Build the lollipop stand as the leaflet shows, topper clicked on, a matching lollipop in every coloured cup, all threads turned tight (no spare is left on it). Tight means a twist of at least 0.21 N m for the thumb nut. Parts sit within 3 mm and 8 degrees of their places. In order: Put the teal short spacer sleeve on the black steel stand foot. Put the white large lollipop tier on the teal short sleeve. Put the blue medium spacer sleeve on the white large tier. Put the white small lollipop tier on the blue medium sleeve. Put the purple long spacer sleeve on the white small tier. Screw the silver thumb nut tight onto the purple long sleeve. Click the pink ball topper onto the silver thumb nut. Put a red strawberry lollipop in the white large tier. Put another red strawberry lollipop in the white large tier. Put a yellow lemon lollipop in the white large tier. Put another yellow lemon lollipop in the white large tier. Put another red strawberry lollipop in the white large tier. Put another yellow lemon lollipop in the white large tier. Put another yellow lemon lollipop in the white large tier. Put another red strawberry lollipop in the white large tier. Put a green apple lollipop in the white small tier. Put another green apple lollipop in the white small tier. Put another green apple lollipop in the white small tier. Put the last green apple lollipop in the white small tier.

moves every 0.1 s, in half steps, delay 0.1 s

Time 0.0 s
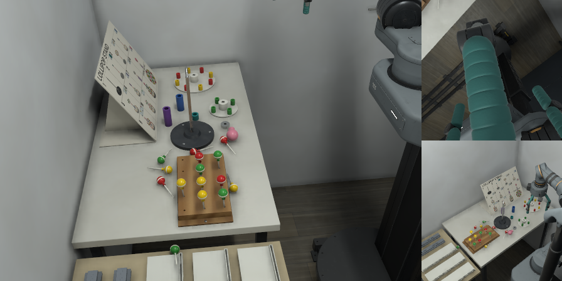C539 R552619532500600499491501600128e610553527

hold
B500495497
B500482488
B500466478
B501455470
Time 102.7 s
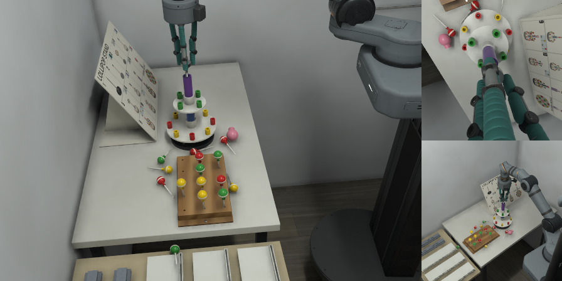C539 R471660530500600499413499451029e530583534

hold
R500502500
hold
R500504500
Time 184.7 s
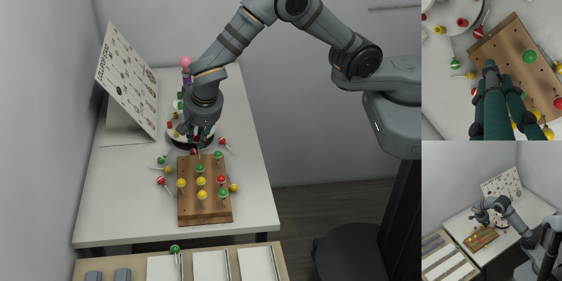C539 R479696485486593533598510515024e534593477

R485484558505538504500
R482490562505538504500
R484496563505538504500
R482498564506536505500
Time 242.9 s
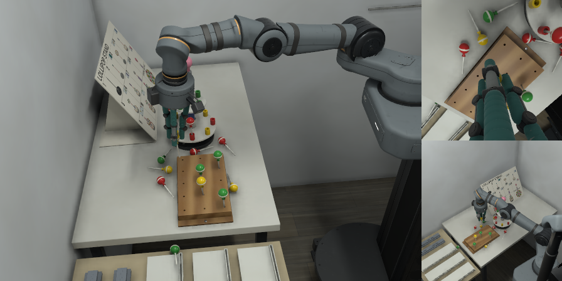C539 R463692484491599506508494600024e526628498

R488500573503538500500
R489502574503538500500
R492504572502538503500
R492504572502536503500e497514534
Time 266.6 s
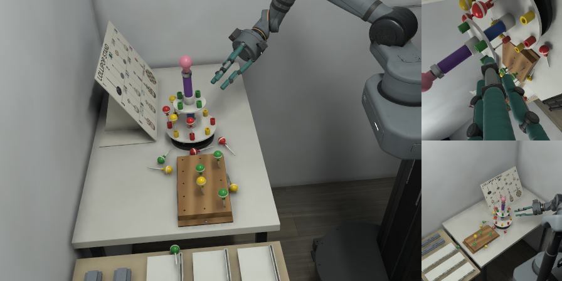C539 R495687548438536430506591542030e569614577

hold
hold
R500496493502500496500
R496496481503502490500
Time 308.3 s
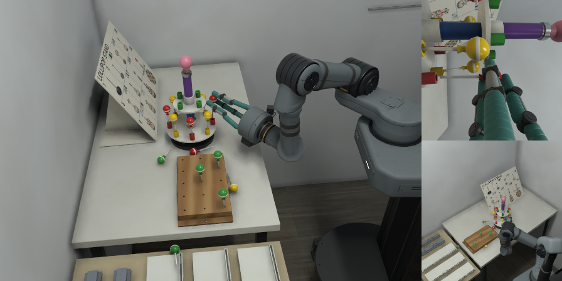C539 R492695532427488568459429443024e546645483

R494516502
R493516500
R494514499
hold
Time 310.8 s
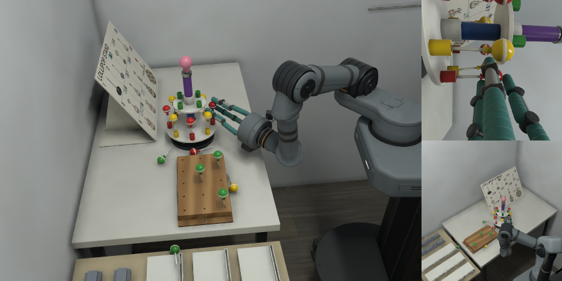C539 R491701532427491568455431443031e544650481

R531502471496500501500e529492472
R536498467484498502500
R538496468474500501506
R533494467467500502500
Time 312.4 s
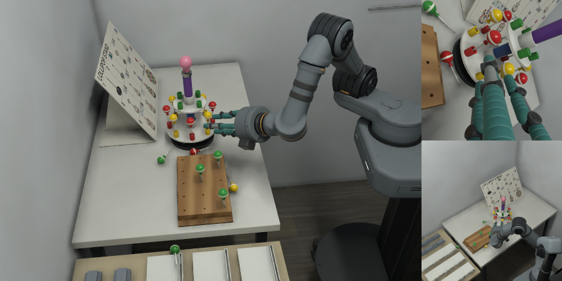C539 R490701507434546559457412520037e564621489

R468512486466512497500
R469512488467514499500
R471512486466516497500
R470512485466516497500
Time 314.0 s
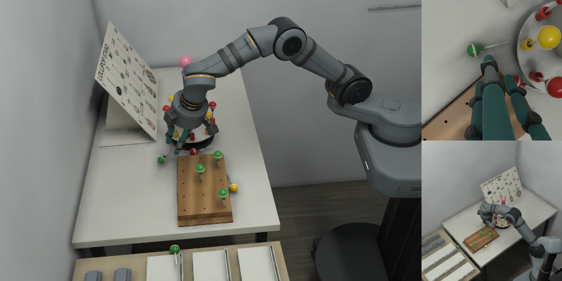C539 R461712497471593521491475596037e537629499

R462514498480524490500
R467510499483520490500
R473508500487516492500
R480506500492512496500
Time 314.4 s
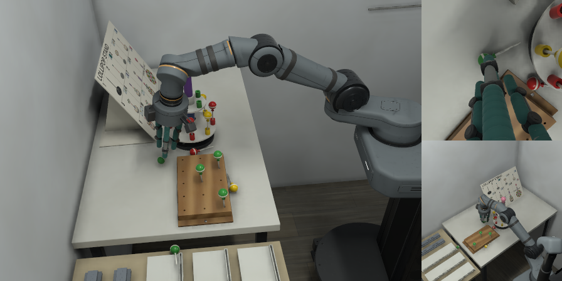C539 R452715497484598510508492599037e521643497

R487504499496508498500
hold
hold
hold
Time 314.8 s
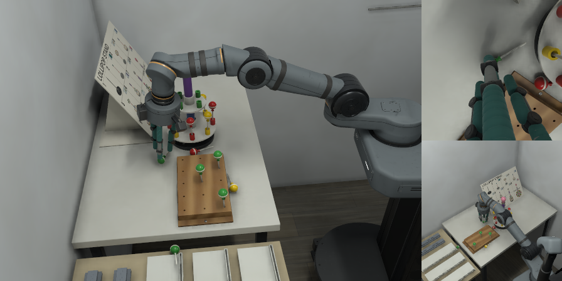C539 R450716496486599507513495599037e519647497

hold
hold
R498508501
R497518502498500501500
R495532503
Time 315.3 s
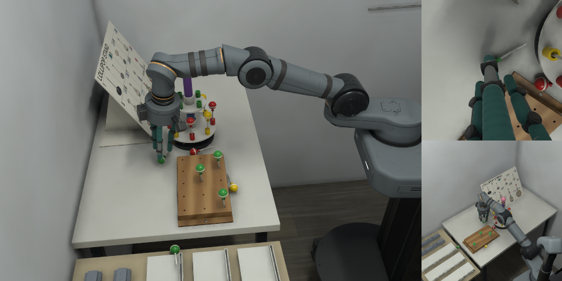C539 R450716497486599508513494599037e519647497

R493542505
R493542505
R494534502
R497522500
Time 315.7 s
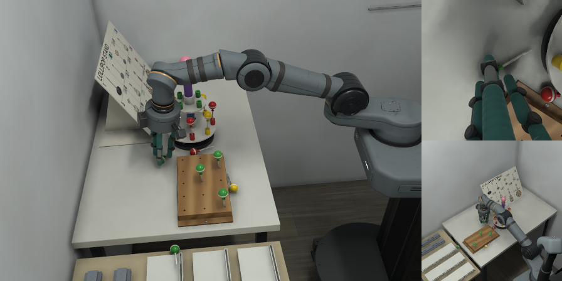C539 R449724498486599507513495599037e518650498

R497512500
hold
hold
R498506501500500500480
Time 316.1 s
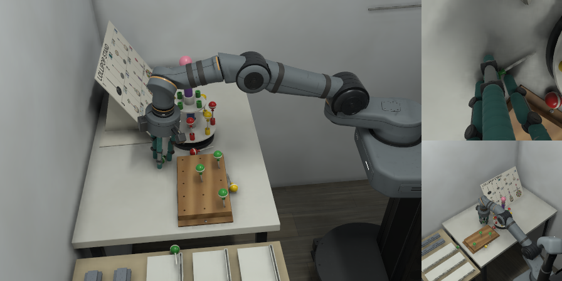C539 R448727498486599507513495599037e517652498

hold
hold
hold
hold
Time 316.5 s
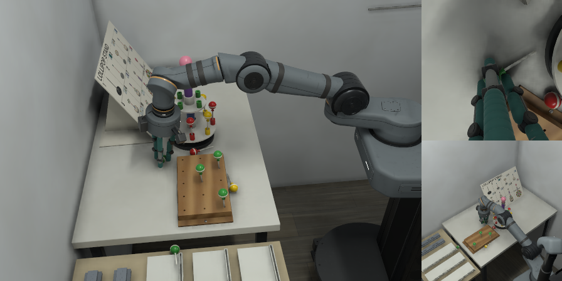C539 R448727498486599507513495599026e517652498

hold
hold
hold
hold
hold
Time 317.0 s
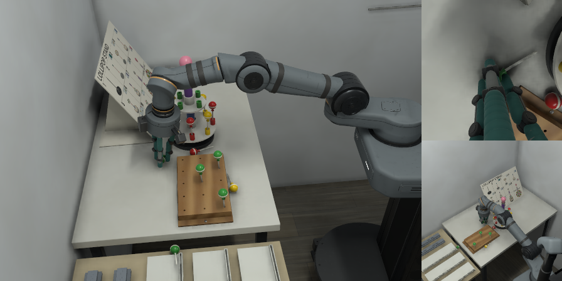C539 R448727498486599507513495599024e517652498

R499494496
R499480488
R500454476497500502500
R499430461493502505500
R497410458485502510500
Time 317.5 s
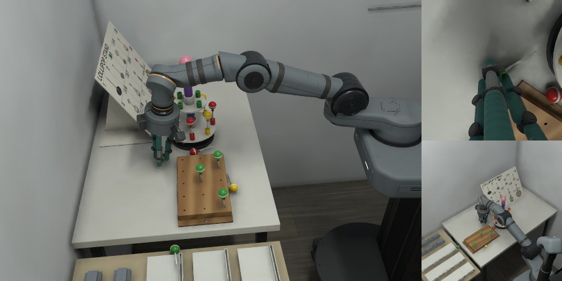C539 R448722495485599506513496599024e518649497

R492402464476504515500
R490404485468504518500e532452551
R487410506465504520500
R488418528465504520500
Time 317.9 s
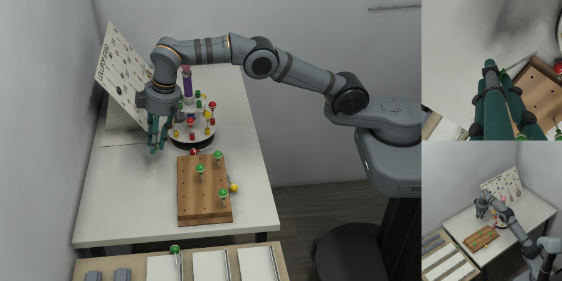C539 R447703488475596492515512598024e523640500

R487424541464506518500
R489424550464504518500
R493422556464504518500
R498416553464504518500
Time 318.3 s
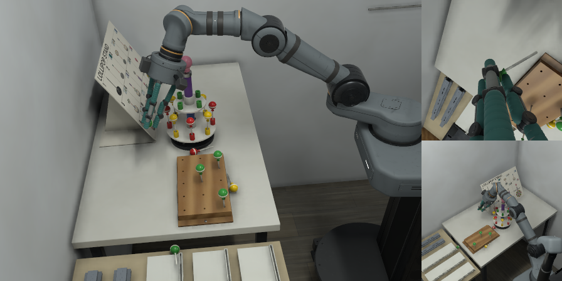C539 R444685495461587470515538591024e530633516

R498408546464502518500
R501414543464502516500
R504424551464502516500
R509442567464502516500
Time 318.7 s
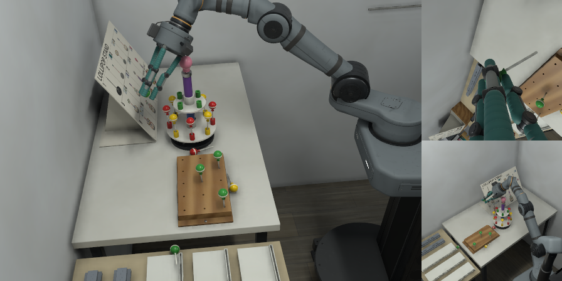C539 R444667505450571450511562578024e536631531

R512460585466500514500
R515482597468500513500e515546590
R520502601468500510500e517554589
R528520595467500512500
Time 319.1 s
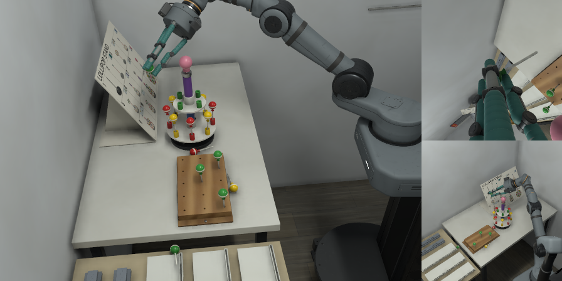C539 R446657522443551436504580560024e540636547

R534532579467498512500
R541542557467498512500
R544546535468498510500
R549540510473498510500
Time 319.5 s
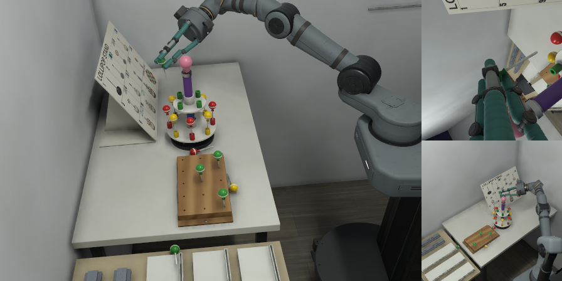C539 R453663540440529425496592539024e547644563

R544530493479496508500
R532518487486496505500
R519512489491496501500
R510506493
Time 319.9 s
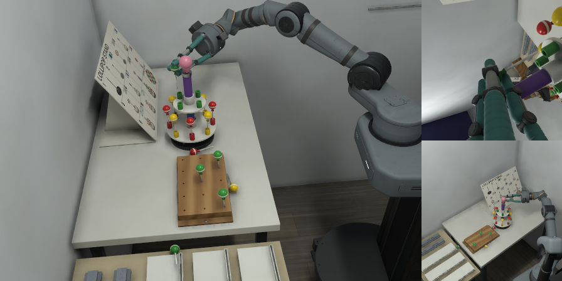C539 R462669541439512421489597523024e555646568

hold
hold
hold
R495500496503500498500
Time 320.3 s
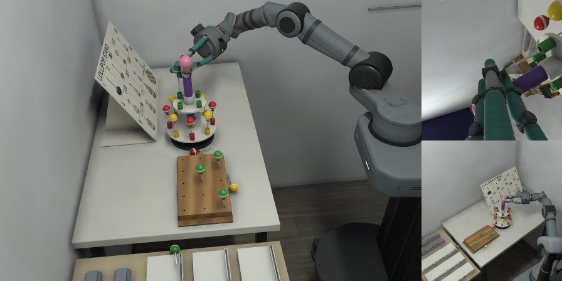C539 R463670540440510420489597521024e555646568

R494500495506500498500
R494502495
R499506498
R501510502
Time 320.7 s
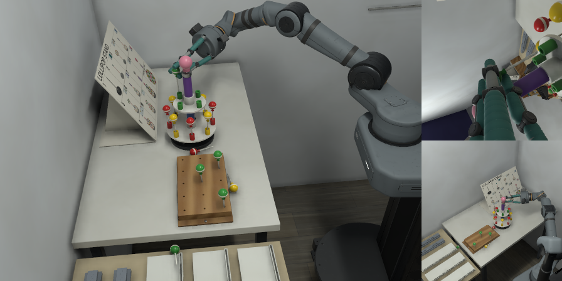C539 R462670539441513421490597524024e554646567

R501514502
R500512500
R500510500
hold
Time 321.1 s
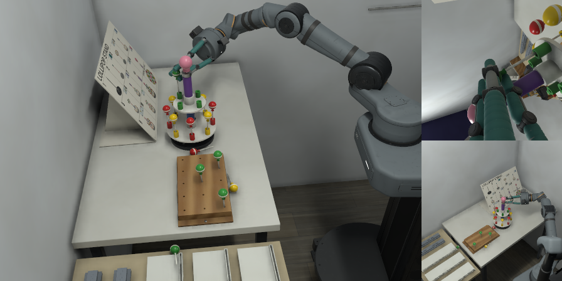C539 R462673539440513421490597523024e554647568

hold
hold
hold
R499508498502500503500
R499516498503500505500
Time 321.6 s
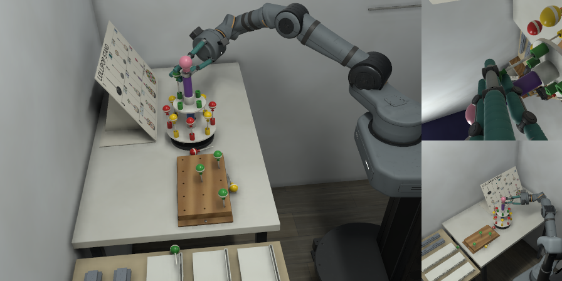C539 R463674539441513421490597524024e554647568

R500518500503500505500
R498514501503500505500
R498508501
R497504502
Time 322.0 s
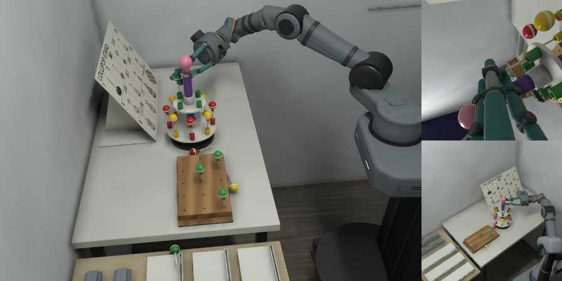C539 R463676538440513421488596525024e554648568

hold
hold
R497502502501502502510
R497502502501502502506
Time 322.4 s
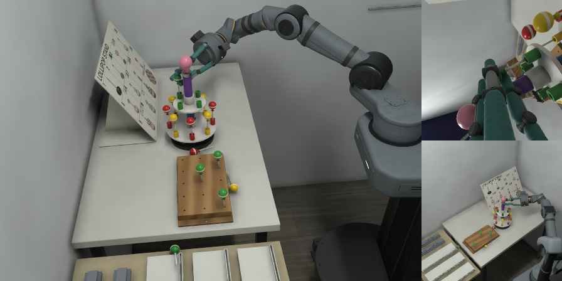C539 R463677538440513421487596525025e554648568

hold
hold
hold
hold
R503498505
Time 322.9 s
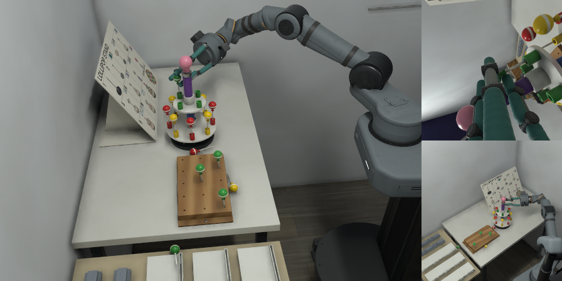C539 R462677539440513421487596526030e554648568

R508498511
R517496524499500498500
R528496532496500498500
R542508534488500496500
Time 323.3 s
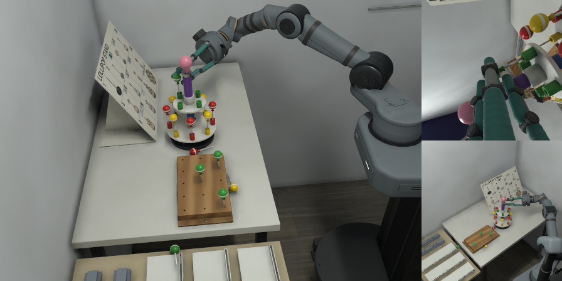C539 R465676542440513421488596525030e556648569

R554526531478498493500
R560544529471498491500
R559556527469496490500
R552568522471496491500
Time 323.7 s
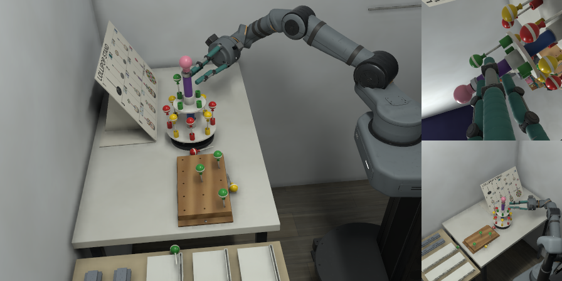C539 R476683549440503420493599509030e561652575

R544572518477496492500
R533566511481496494500
R522554507487496495500
R513540501492496496500
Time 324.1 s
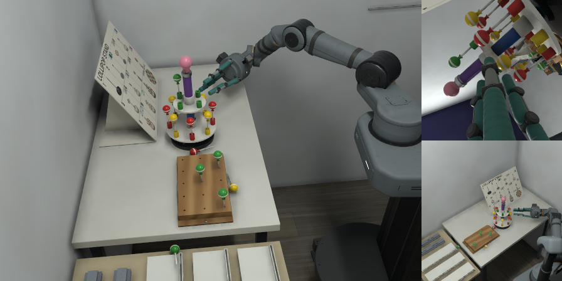C539 R485697553442493419498600493030e563666581

R506524498496498498500
R502512499
hold
hold
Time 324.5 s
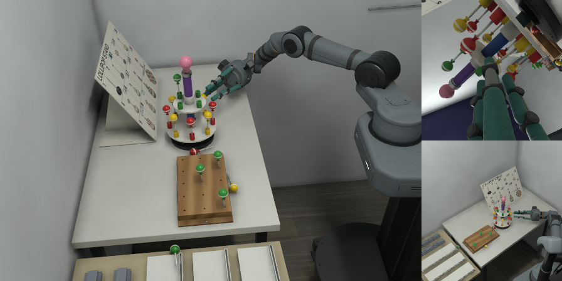C539 R486702553443491418499599490030e563672582

hold
R495498493
R492498486
R487496478
R484496474
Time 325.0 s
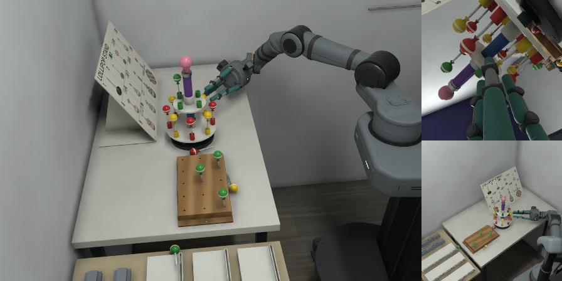C539 R485701551443491418499599490030e562671581

R483498473
R487498478
R490498485
R494498492
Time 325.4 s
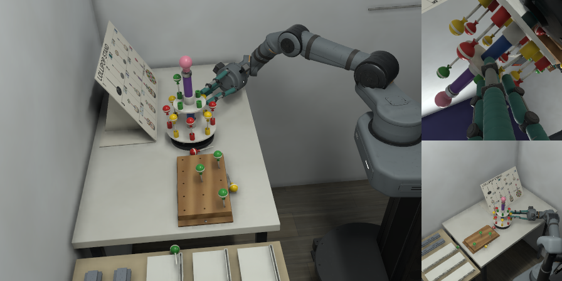C539 R481701545443491418499599490030e559669578

hold
R499500498
R500500500498500501486
hold
